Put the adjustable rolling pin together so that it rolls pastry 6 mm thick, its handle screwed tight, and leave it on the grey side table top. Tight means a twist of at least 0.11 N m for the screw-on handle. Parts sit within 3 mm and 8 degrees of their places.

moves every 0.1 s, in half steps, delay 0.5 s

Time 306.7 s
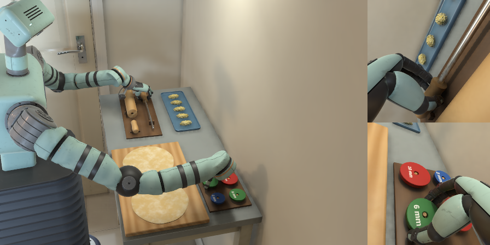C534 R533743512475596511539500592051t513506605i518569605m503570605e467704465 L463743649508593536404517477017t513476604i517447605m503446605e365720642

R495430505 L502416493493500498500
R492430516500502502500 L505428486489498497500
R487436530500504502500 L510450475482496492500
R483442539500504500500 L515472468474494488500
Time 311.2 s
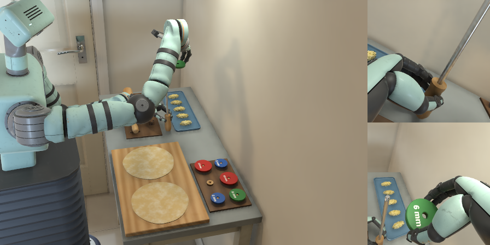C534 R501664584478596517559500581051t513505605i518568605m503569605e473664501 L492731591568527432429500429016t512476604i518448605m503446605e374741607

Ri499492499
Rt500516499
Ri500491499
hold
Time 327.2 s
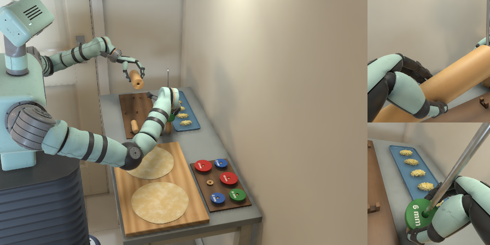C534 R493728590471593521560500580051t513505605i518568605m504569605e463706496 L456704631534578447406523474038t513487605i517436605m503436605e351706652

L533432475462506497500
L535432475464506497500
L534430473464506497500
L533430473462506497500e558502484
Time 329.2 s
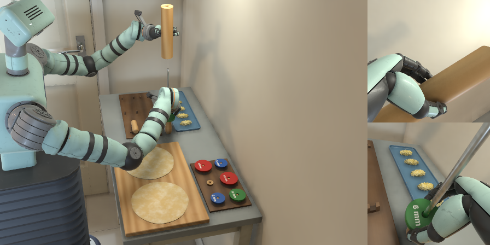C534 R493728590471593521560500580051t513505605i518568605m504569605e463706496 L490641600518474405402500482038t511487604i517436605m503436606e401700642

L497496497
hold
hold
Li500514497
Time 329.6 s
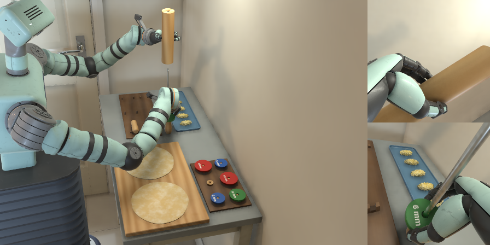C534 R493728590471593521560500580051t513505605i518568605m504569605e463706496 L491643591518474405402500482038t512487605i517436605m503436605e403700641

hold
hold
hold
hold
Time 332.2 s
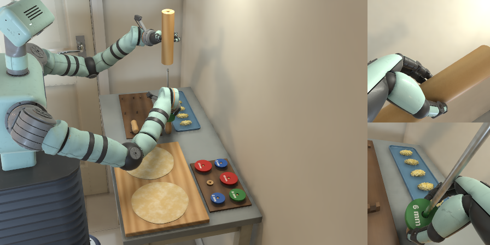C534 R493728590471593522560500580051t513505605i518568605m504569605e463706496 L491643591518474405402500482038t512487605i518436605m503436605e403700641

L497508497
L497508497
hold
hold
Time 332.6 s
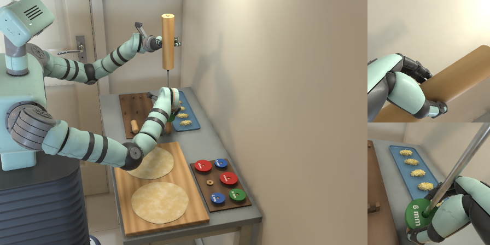C534 R493728590471593521560500580051t513505605i518568605m504569605e463706496 L491648591517469407402501482038t512487605i518436605m503436605e402707637

hold
Rt501508500i500495500m500497500 L500508498
Rt500501500i500499500m500499500 L500520498
Rt500499500i500501500m500501500 L500528498500500498500
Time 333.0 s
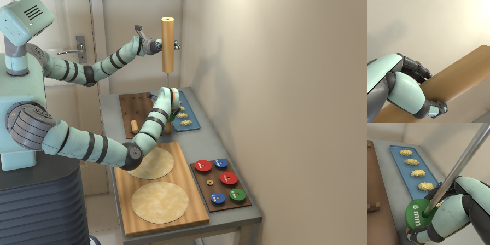C534 R493728590471593522560500580051t513505605i518568605m504569605e463706496 L491651591517468407402501482038t512487605i518436605m503436605e401709636

R499496496t500499500i500502500m500502500 L500534498
R503496495t500498500i500502500m500502500 L499538496
R508494490t500497500i500503500m500503500 L499538496
R518492481t500494500i500509500m500508500 L499534496500500502500
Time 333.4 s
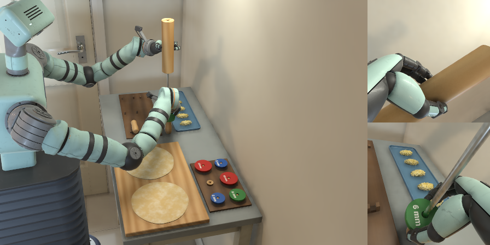C534 R493728590471593522560500580051t513505605i518568605m504569605e463706496 L491652591517468407402501482038t513487605i518436605m503436605e401710636

R530490472t500496500 L501530498
R541488465500502500500t499499500i499505500 L503526497
R546486460500504502500 L503524497
R546488452500508500500 L501522496500502502500
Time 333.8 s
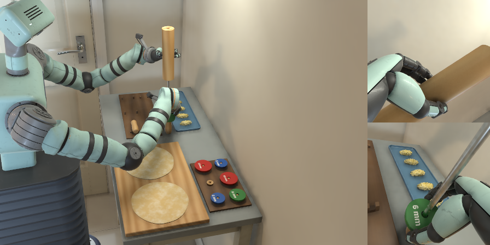C534 R493728590471593521560500580056t513503605i518571605m504571605e464705496 L492660591517468407402502481039t513487605i518436605m503436605e399715632

R540492447500514498500t500501500 L499520496
R534496440498524499500 L497518497502504500500
R531498435498532500500 L495518497501506498500
R529500433498536500500 L497518495501506498500
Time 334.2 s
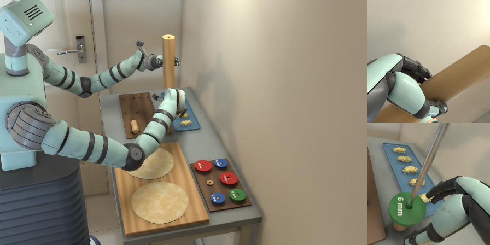C534 R499726585471593522560500580068t513498605i518579605m504579605e465704493 L492668591517468407402501482038t513487605i518436605m503436605e398719629

R528502431498536500500 L497518495502506500500
R528500431498536499500 L497516497502506500500
R528500431498536499500 L497516497501506498500
R526502432496536501500 L495516497501506498500
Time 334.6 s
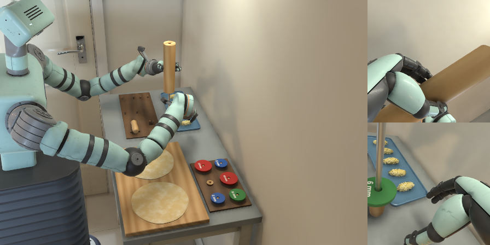C534 R509725574474593524569500573067t513499605i518579605m504579605e467704485 L493673591516469406401500483038t513487605i518436605m503436605e397721627

R526502432496536501500 L495516497502506500500
R527500434498536499500e491510473 L495518497502506500500
R527502434498536499500 L495518497501506498500
R529502433496538501500 L497518497501506498500
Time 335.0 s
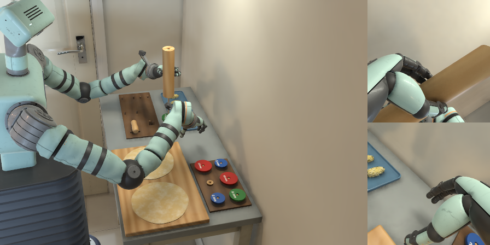C534 R516726559481594530586501551067t513500605i518579605m504579605e466706474 L492678591511470405401502488038t513487605i518436605m503436605e397723625

R529500433496538501500 L497516497502506500500
R527500434498536499500 L495516497502506500500
R527502434498536499500 L495516497501506498500
R527500434496536499500 L495516497501506498500
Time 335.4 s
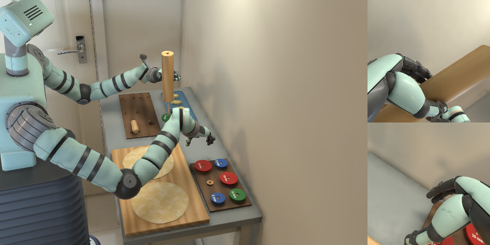C534 R523727544490594532597502526067t513500605i518579605m504579605e465708465 L492683590506471405400503493038t513487605i518436605m503436605e397724623

R527500434496538499500 L497518497502506500500
R527502434496538499500 L497518497502506500500
R527502435498536499500 L495516497501506498500
R527500435498536499500 L495516497501506498500
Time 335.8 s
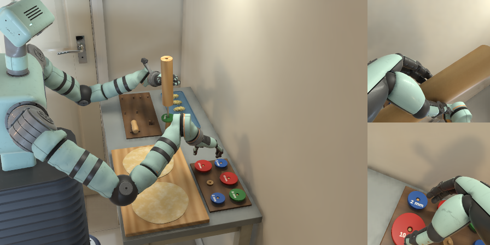C534 R530728530499595532600502497067t513500605i518579605m504579605e463708459 L491688590501472404400504497038t513487605i518436605m503436605e397725622

R527500435496536501500 L496518499502506500500
R527500435496536501500 L496516499502506500500
R524500440498534499500 L497516497501504498500
R519498454498528499500e507490502 L498516499501504498500
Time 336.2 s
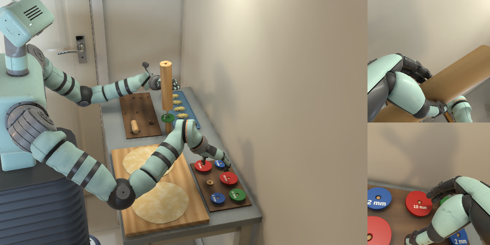C534 R537729515508595529595502469067t513500605i518579605m504579605e462709456 L491692589497473404400505502038t513487605i518436605m503436605e398725620

R512498466498520499500e509488502 L496516499502504500500
R505498480498510499500 L498514499
R500496492498504499500 L498514500
L498514500
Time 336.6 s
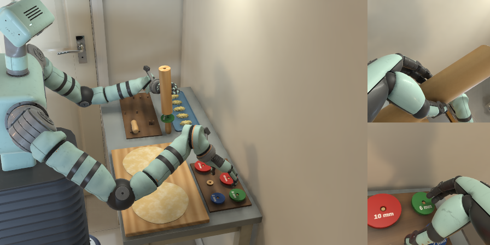C534 R544730500514596524583502445067t513500605i518579605m504579605e462708456 L490697589492474404400506507038t513487605i518436605m503436605e399725619

L498512500
hold
L498502500
hold
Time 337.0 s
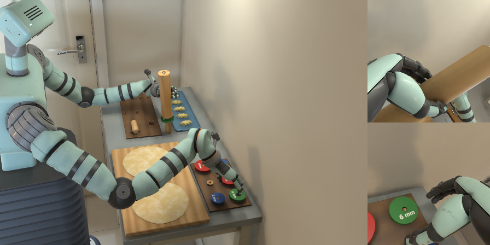C534 R548730492518596521574500433067t513500605i518579605m504579605e463706455 L490701588490474404401507509038t513487605i518436605m503436605e400725618

hold
hold
hold
R499496502
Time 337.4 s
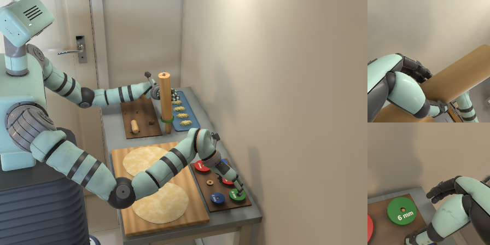C534 R548730492519596520573500432067t513500605i518579605m504579605e463706455 L490704588490474404401507509039t514487605i518436605m503436606e400725618

R499496504
hold
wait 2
R514512505
R528526512
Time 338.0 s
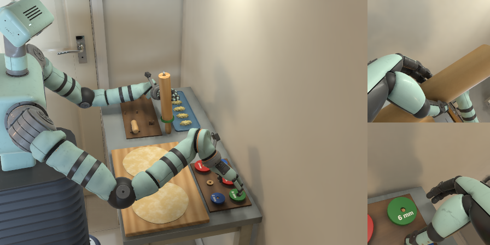C534 R548730492519596520573500432067t513500605i518579605m504579605e463706456 L490704588490474404401507509039t514487605i518436605m503436606e400725618

R531530515
R526530514
R516526508500500500500
R507520504
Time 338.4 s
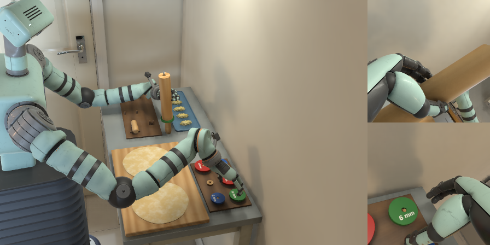C534 R548731493519596520573500432067t513500605i518579605m504579605e463706456 L490704588490474404401507509039t514487605i518436605m503436606e400725618

R502518501
R500516500
hold
hold
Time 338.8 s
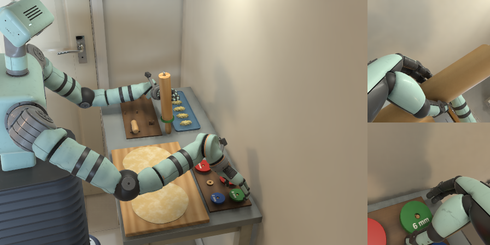C534 R555738495518596520573500432067t513500605i518579605m504579605e466704462 L490704588490474404401507509039t514487605i518436605m503436606e400725618

hold
Rt500505500i500495500m500495500
hold
Rm500495500
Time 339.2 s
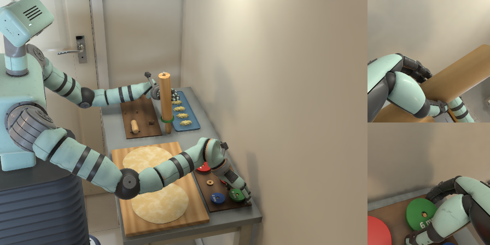C534 R556742496518596520573500432067t513500605i518579605m504579605e466705463 L490704588490474404401507509039t514487605i518436605m503436606e400725618

Rt500504500i500495500m500495500
Rt500504500i500495500m500495500
Rt500504500i500495500m500495500
Rt500501500i500499500m499500500
Rt500506500i500497500m500499500
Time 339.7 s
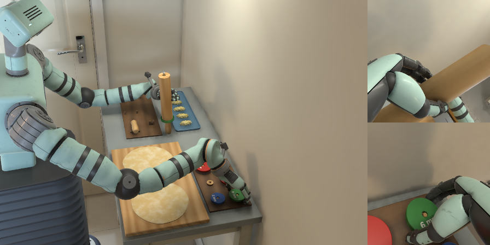C534 R556742496519596520573500432059t513503605i517575605m504575605e466705463 L490704588490474404401507509039t514487605i518436605m503436606e400725618

Rt500512500i500494500m500497500
Rt501515499i500492499m500495499
hold
Rt501514499i500490499m500494499
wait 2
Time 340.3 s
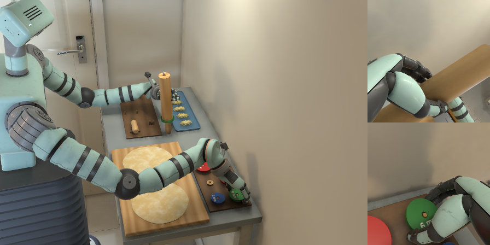C534 R556742496519596520573500432054t513505605i518571605m503572605e466705463 L490704588490474404401507509039t514487605i518436605m503436606e400725618

R496482501
R495464503
R490450511500496500500
R484444518500492500500
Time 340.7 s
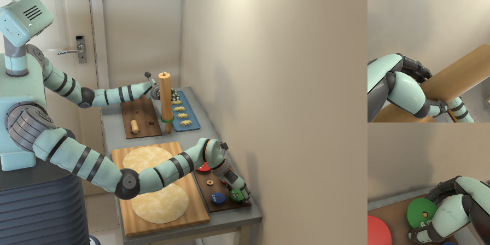C534 R556742496519596520573500432051t513507605i518570605m503571605e466705463 L490704588490474404401507509039t514487605i518436605m503436606e400725618

R469440534500486498500
R458438548501478498500e500498492
R451438558501474498500e500498494
R446440563500472498500e501500504
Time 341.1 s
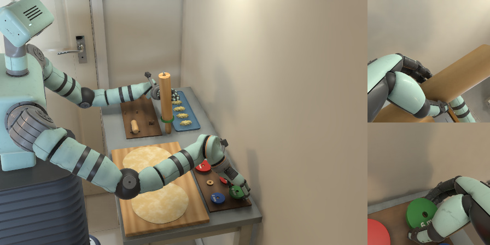C534 R555738496519596520574500432051t513507605i518570605m503571605e466704463 L490704588490474404401507509039t514487605i518436605m503436606e400725618

R444440565500470500500e502498510
R445440567500470500500
R443440568500470500500
R442440566500470498500
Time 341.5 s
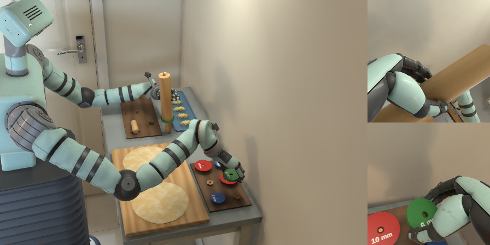C534 R548725504518596523582499442051t513507605i518570605m503571605e466704461 L490704588490474404401507509039t514487605i518436605m503436606e400725618

R444440565501470498500
R445440567502470500500
R445442567500470500500
R444440565500470498500
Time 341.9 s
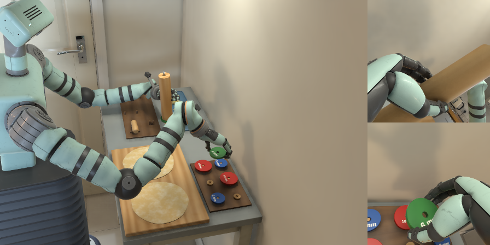C534 R536712518514596526592497461051t513507605i518570605m503571605e466704462 L490704588490474404401507509039t514487605i518436605m503436606e400725618

R444440565501470498500
R444440565502470500500
R444440564500470500500
R444440564500470498500
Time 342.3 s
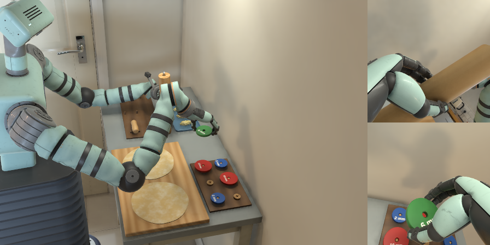C534 R524700533509595529598496483051t513507605i518570605m503571605e468702468 L490704588490474404401507509039t514487605i518436605m503436606e400725617

R444440565501472498500
R446442565502472500500
R449448560502474500500
R454454557501478498500
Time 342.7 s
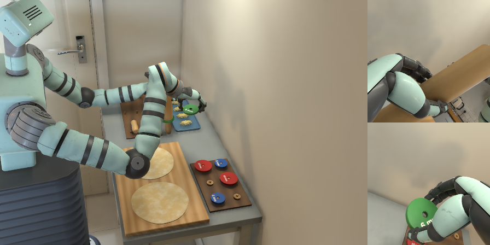C534 R512687547504595530600494505051t513507605i518570605m503571605e471697477 L490704588490474404401507509039t514487605i518436605m503436606e400725617

R463464550500484498500
R472474544500492500500
R479482540
R484486535
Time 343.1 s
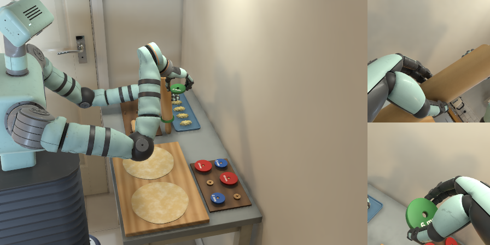C534 R500675561499595531596493527051t513507605i518570605m503571605e473688487 L490704589490474404401507509039t514487605i518436605m503436606e400725617

R488492519t500514499i498491500m501494499
hold
R500498498502498500500
hold
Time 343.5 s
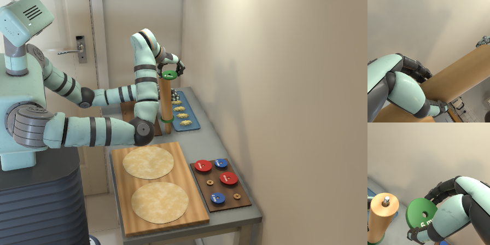C534 R493669572497595530593492536051t513507605i518570605m503571605e473681496 L490704589490474404401507509039t514487605i518436605m503436606e400725617

hold
hold
R498496499
R494498508e495504514
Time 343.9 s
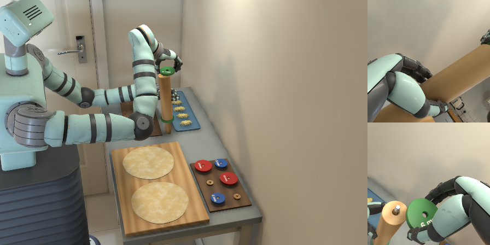C534 R491668576497595530593492536051t513507605i517570605m503571605e473678500 L490704589490474404401507509039t514487605i518436605m503436606e400725617

R486500526502500500500
R480502536
R480502536502500500500
R484502529
R491504515
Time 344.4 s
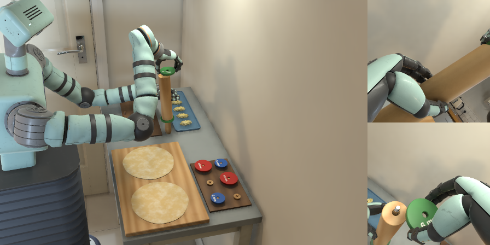C534 R491668577497595531593492536051t513507605i517571606m504571605e473679500 L490704589490474404401507509039t514487605i518436605m503436606e400725618

R497506505502500500500
R498506500
R498506499
R500506498
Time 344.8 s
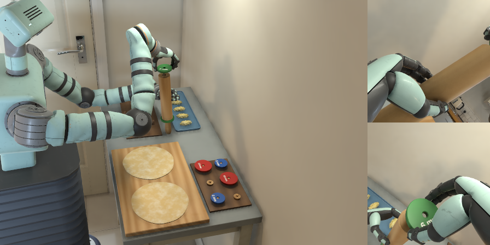C534 R488669584496595532593491536051t513507605i517571606m504571605e471679505 L490704589490474404401507509039t514487605i518436605m503436606e400725618

R500506498
R500504498
R500504498
hold
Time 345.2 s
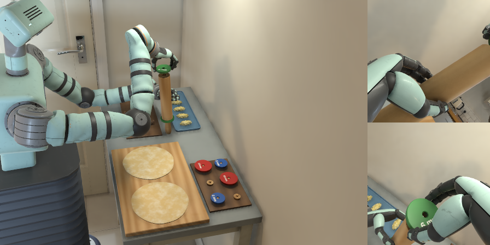C534 R487671586497595532593491536051t513507605i517571606m504571605e470680506 L490704589490474404401507509039t514487605i518436605m503436606e400725618

R498498499
hold
hold
hold
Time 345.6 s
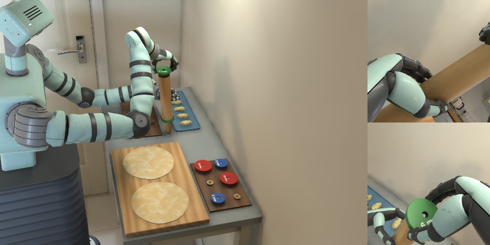C534 R487672586497595533593491536051t513507605i517571606m504571605e470681506 L490704589490474404401507509039t514487605i518436605m503436606e400725618

Rt499514498i500491499
R499498494
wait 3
R500502500
R500508500498500499500
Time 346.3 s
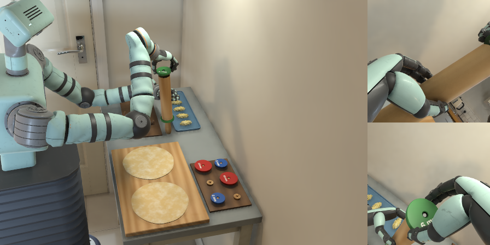C534 R487673586497595533593491536051t512507605i517570605m504571605e470682506 L490704589490474404401507509039t514487605i518436605m503436606e400725618

R500512500
R498510500498502499500t502514499
R498504500
R500500498
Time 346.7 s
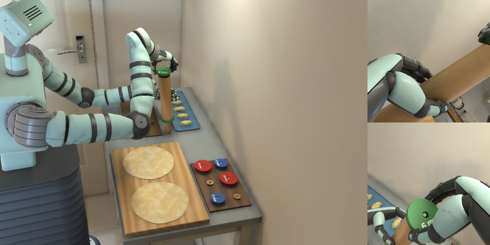C534 R487673586497594533593491536051t511507604i517570605m504571605e470682506 L490704589490474404401507509039t514487605i518436605m503436606e400725618

hold
hold
Rt501511500i500494500m500496500
R498496499t500504500i500498500m500499500
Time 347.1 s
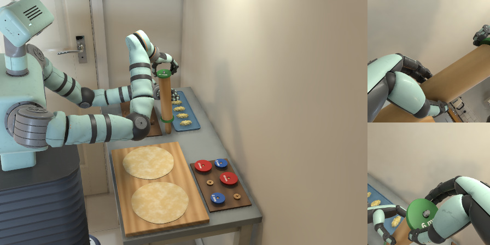C534 R488676586498595531593491536052t512507604i517570605m504571605e469683506 L490704589490474404401507509039t514487605i518436605m503436606e400725618

Rt500499500i500501500m500501500
Rt500499500i500501500m500501500
Rt500498500i500502500m500502500
Rt500498500i500502500m500503500
Rt500495500i500506500m500506500
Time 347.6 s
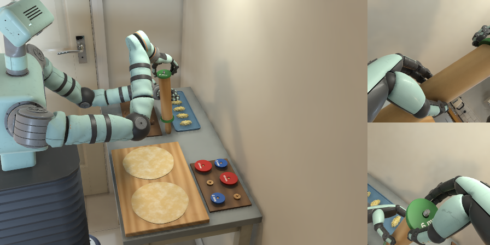C534 R488676586498595531593491536052t512506604i517570605m504571605e469683506 L490704589490474404401507509039t514487605i518436605m503436606e400725618

hold
Rt500497500
hold
hold
R500494498t501501500
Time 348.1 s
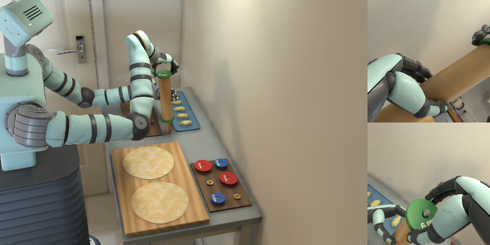C534 R488676586498595531593491536057t512504604i517573605m504573605e469683506 L490704589490474404401507509039t514487605i518436605m503436606e400725618

R500490498
R499480494
R501474487
R507474471
R515480453
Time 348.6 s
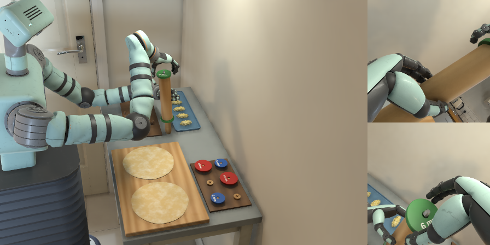C534 R488676586498595531593491536066t512500604i517578605m503578605e469683506 L490704589490474404401507509039t514487605i518436605m503436606e400725618

R522490433e514514455
R522500424500500502500e511524446
R509518438e506532451
R492536459502502500500
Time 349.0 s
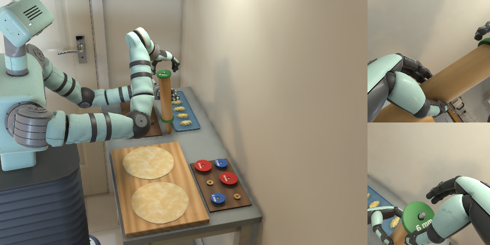C534 R488672585498595531593491536065t513501604i517578605m503578605e470681506 L490704589490474404401507509039t514487605i518436605m503436606e400725618

R470556489502504500500
R455568511504504499500
R448576523504506499500
R445580526504506499500e467566510
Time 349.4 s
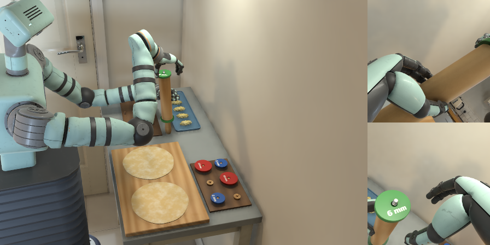C534 R492670572498595531593491536065t513501604i517578605m503578605e473683496 L490704589490474404401507509039t514487605i518436605m503436606e400725618

R443580527506504499500
R443580527506504499500
R443580527504506499500
R445580526504506499500
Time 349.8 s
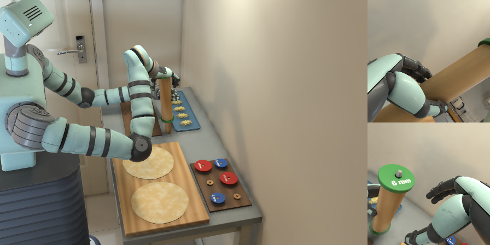C534 R487682569499594534594489533065t513501604i517578605m503578605e471694491 L490704588490474404401507509039t514487605i518436605m503436606e400725618

R445580526506504499500
R442578525506504499500e469536500
R444578524505506497500e471530501
R448574523505504497500
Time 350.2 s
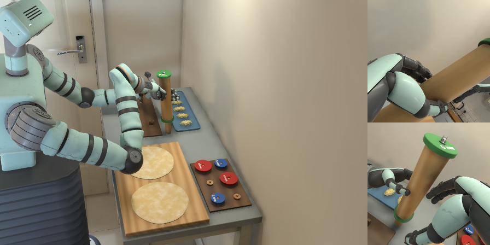C534 R475700575502593538595486529065t513501604i517578605m503578605e463708492 L490704589490474404401507509039t514487605i518436605m503436606e400725618

R468544514504502499500
R488514503
R498500499
hold
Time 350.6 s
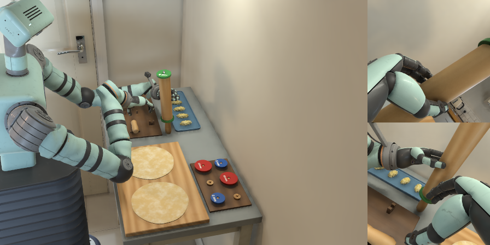C534 R463718581505591541596484524065t513501604i517578605m503578605e455718493 L490704589490474404401507509039t514487605i518436605m503436606e400725618

hold
hold
R500508506t500507500i500495500m500495500
R501520512498500500500t500513500i500489500m500489500
